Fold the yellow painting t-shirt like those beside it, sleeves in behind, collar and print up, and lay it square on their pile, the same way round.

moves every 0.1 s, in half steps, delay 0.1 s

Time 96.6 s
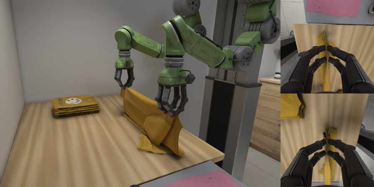C515 R480557487501600500589499546001t518492647i518509646m482506646r482490647e547511520 L526557397501600500411501454000t518506646i518490646m482493647r482509647e592514432

R481524491502500499500 L483524490
R481524491 L482524488500500497500
R481524491500500497500 L480522490
R480524490500500497500 L481522491500500497500
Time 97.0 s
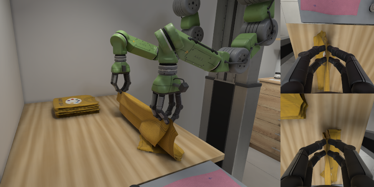C515 R475563484503600501589497546001t518492647i518509646m482506646r482490647e541513517 L522563394503600501411504454000t518506646i518490646m482493647r482509647e587515429

R480524490502500496500 L481524491
R481524491502500496500 L481526491502500496500
R481524491 L481526491502500496500
R481524491502500496500r500545466 L480524490502500496500
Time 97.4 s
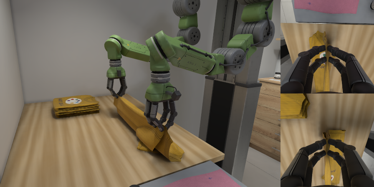C515 R471568482506600503588494546001t518492647i518509646m482506646r482490647e537513515 L518568392506600503412507454000t518506646i518490646m482493647r482509647e583516427

R483524490502500496500 L483524490502500496500
R481526491502500496500 L483526490
R483526490502500496500 L481526491503500498500
R481524491 L481524491502500496500
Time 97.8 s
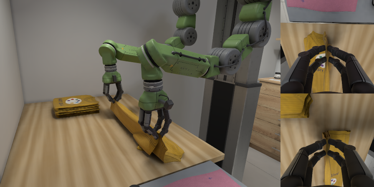C515 R466575480510599505588489546001t518492647i518509646m482506646r482490647e529513511 L513575390510599505412511454000t518506646i518490646m482493647r482509647e575516423

R483524490500500497500 L483524490502500496500
R483524490502500496500 L484524492502500496500
R483522493502500496500 L483522490
R484522492502500496500 L483522490500500497500
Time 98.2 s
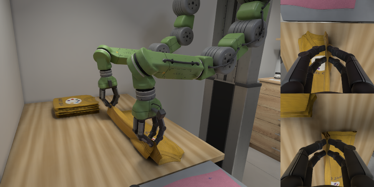C515 R463580478512599506588486546001t518492646i518509646m482507646r482490647e525513509 L510580388513599506412514454000t518506646i518490646m482493647r482509647e571515421

R484522492 L484522492502500496500
R484522492502500496500 L485522493502500496500
R485520493 L485520493
R485518493502500499500 L485518493500500497500
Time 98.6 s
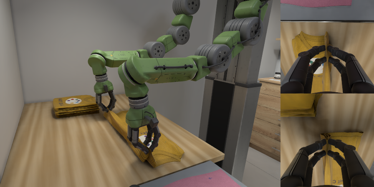C515 R458585476516598508587482546001t518492646i518509646m482507646r482490647e517510505 L505585385516598508413518454000t518506646i518490646m482493647r482509647e563512417

R487518492502500499500 L487518492502500496500
R487516492502500496500 L487516492
R488514494 L487516492502500499500
R486512495500500497500 L488514494
